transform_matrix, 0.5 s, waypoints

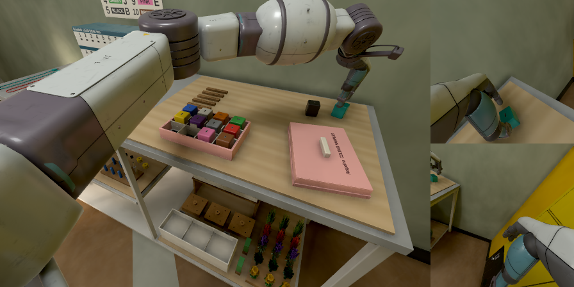R 635 -538 248, 0 0 -100, 100 0 0, 119, tips 21 -14 152, 30 130 154, 6 130 155. L 1006 113 77, 3 0 -100, -100 8 -4, 31, tips 21 -23 153, 22 -93 155, 9 -54 92. Base. Head 40 39. Camera 246 55 379, 59 50 -63, 64 -77 0
right matrix: -0.001 1.000 0.000 0.635 1.000 0.001 0.000 -0.538 0.000 0.000 -1.000 0.248; gripper: 0.119; thumb: 0.021 -0.014 0.152; index: 0.030 0.130 0.154; middle: 0.006 0.130 0.155
left matrix: -0.078 -0.996 0.035 1.006 -0.997 0.078 -0.004 0.113 0.001 -0.035 -0.999 0.077; gripper: 0.031; thumb: 0.021 -0.023 0.153; index: 0.022 -0.093 0.155; middle: 0.009 -0.054 0.092
base: 0.000 0.000 0.000
head: 0.699 0.681

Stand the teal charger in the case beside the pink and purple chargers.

right matrix: 0.000 1.000 0.000 0.635 1.000 0.000 0.000 -0.538 0.000 0.000 -1.000 0.248
left matrix: -0.078 -0.996 0.036 1.006 -0.997 0.078 -0.005 0.112 0.002 -0.036 -0.999 0.063; gripper: 0.017; thumb: 0.021 -0.030 0.153; index: 0.024 -0.080 0.155; middle: 0.008 -0.054 0.092
head: 0.696 0.682
